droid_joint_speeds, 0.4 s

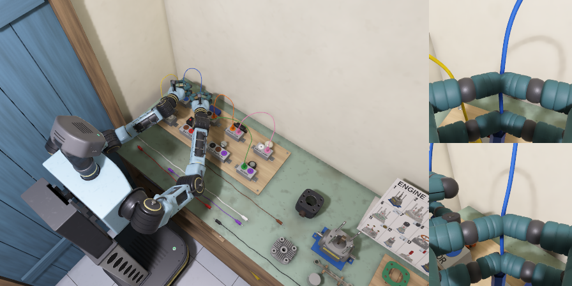R joints 48 0 -42 58 50 -20 69, 711 89 162, 73 65 -21, 66 -75 0, 0, tips 19 -3 108, 19 7 109, -19 5 110, -19 -4 110. L joints 32 6 -26 81 -40 -53 149, 718 201 163, 93 31 -22, 33 -94 4, 0, tips 19 5 108, 19 -5 108, -19 -5 108, -19 5 108. Torso joints 698. Base. Camera -46 -660 1408, 39 35 -85, 63 -78 -3

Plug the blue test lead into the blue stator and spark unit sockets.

[0.10, -0.11, -0.03, -0.38, 1.00, 0.05, -1.02, 1.00, 0.000, 0.000, 0.000, 0.000, 0.000, 0.000, 0.000, 0.000, 0.000, 0.000, 0.000, 0.000, 0.04, -0.04, -0.01, -0.22, -0.19, 0.05, 0.17, 1.00, 0.000, 0.000, 0.000, 0.000, 0.000, 0.000, 0.000, 0.000, 0.000, 0.000, 0.000, 0.000, 0.000, 0.000, 0.000, 0.000]
